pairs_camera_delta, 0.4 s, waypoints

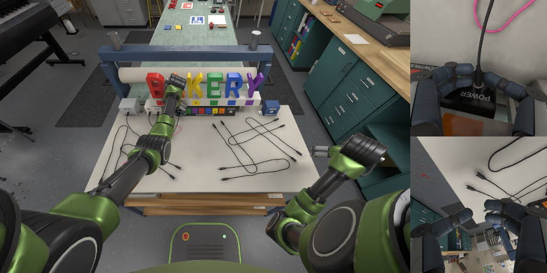R 481 72 661, -12 10 99, -98 -19 -9, 17, tips 0 -17 129, 12 17 131, -12 16 130. L -154 -129 926, 22 51 83, -97 5 22, 16, tips 0 17 129, 12 -16 130, -12 -16 131. Base. Head 0 55. Camera 720, 0 -57 -82

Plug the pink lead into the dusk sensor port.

R: position x=+0 y=+0 z=+0 thumb thumb_x=+0 thumb_y=+0 thumb_z=-1 index index_x=+0 index_y=+0 index_z=+0 middle middle_x=+0 middle_y=+0 middle_z=+0 | L: position x=-2 y=-2 z=-9 rotation rx=-0.1 ry=+0.0 rz=+0.0 grip=+1 thumb thumb_x=+0 thumb_y=+1 thumb_z=+0 index index_x=+0 index_y=-1 index_z=+1 middle middle_x=+0 middle_y=-1 middle_z=+1 | base forward=+0 left=+0 turn_left=+0.0
